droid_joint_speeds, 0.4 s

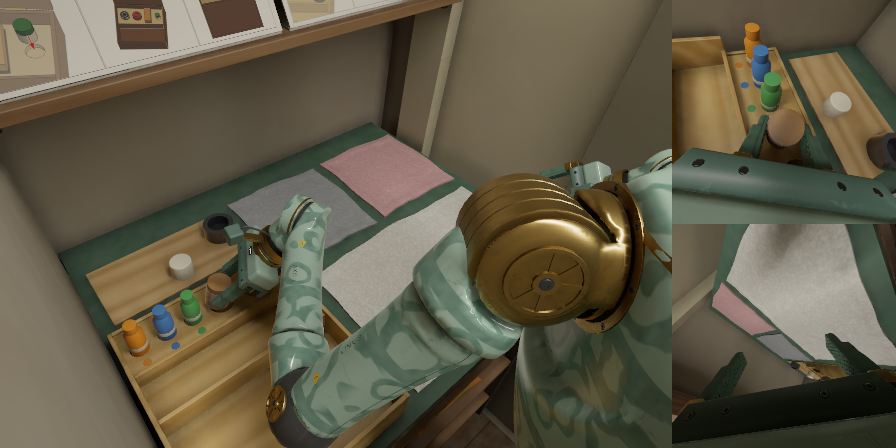R joints 27 3 -37 116 61 -103 -28, 432 63 971, 34 63 -70, -83 -15 -54, 110. L joints -11 32 21 109 37 -131 -43, 249 615 866, -21 69 -69, 96 30 0, 43. Torso joints 355. Base. Camera -212 377 1495, 72 6 -69, 12 -99 4

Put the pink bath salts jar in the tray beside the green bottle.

[0.00, 0.00, 0.00, 0.00, 0.00, 0.00, 0.00, 0.00, -0.01, 0.00, -0.02, -0.02, -0.02, 0.02, 0.01, 0.70, 0.000, 0.000, 0.000, 0.000]
